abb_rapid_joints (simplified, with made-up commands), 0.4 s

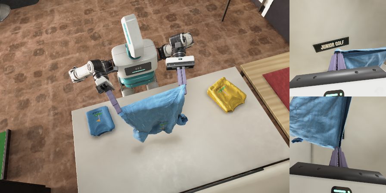R joints 138 34 -84 71 -94 68 -49, 613 -177 556, 92 24 -29, 33 -12 94, 3. L joints 147 19 -99 51 98 -63 -154, 630 132 605, 94 -19 -28, -20 -98 0, 2. Torso joints 201. Base. Camera 1013 -99 1344, -49 7 -87, 26 96 -7
T_ROB_R: MoveAbsJ [138.3,34.4,-84.5,70.9,-94.3,67.7,-49.4], v10, fine, tool0;
T_ROB_R: g_MoveTo 3.2;
T_ROB_L: MoveAbsJ [147.3,18.7,-99.4,50.6,97.5,-63.4,-153.6], v10, fine, tool0;
T_ROB_L: g_MoveTo 1.9;
Set_torso [201.3];
Set_base [0.0,0.0,0.0];

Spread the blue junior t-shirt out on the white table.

T_ROB_R: MoveAbsJ [139.6,26.9,-84.9,55.3,-93.9,69.9,-66.0], v200, fine, tool0;
T_ROB_R: g_MoveTo 6.1;
T_ROB_L: MoveAbsJ [147.1,18.7,-100.5,52.6,95.9,-64.2,-150.4], v40, fine, tool0;
T_ROB_L: g_MoveTo 0.5;
Set_base [-0.2,0.0,0.0];
